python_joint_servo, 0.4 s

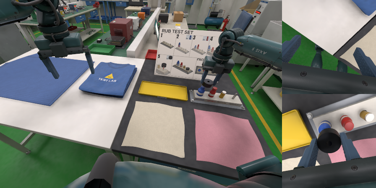R joints 88 70 -87 83 -91 91 -135, 475 -464 919, 1 0 -100, -53 -85 -1, 45. L joints 108 27 -93 80 -74 97 -126, 510 119 1048, 0 0 -100, 0 -100 0, 110. Torso joints 348. Base. Camera 109 -21 1280, 70 -18 -69, -25 -97 0
right.servo_j([1.536, 1.216, -1.513, 1.443, -1.585, 1.586, -2.360])
right.gripper.move(0.045)
left.servo_j([1.892, 0.463, -1.631, 1.405, -1.300, 1.700, -2.190])
left.gripper.move(0.110)
torso.move(0.348)
base.move(0.000, 0.000, 0.000)

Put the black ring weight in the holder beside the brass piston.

right.servo_j([1.514, 1.372, -1.487, 1.336, -1.592, 1.590, -2.570])
right.gripper.move(0.035)
left.servo_j([1.892, 0.464, -1.631, 1.406, -1.300, 1.700, -2.190])
